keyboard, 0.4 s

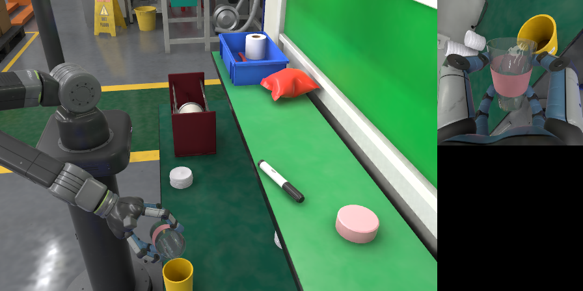R -127 677 639, 78 63 -4, -62 78 14, 83, tips 0 -50 146, 49 5 146, 3 49 146, -46 -3 146. Camera 1460, 0 54 84, 100 0 0

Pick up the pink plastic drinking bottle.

> r6 s1 i5 j2 x16 thumb 0 2 0 index -2 0 1 middle 0 -2 0 ring 1 0 0
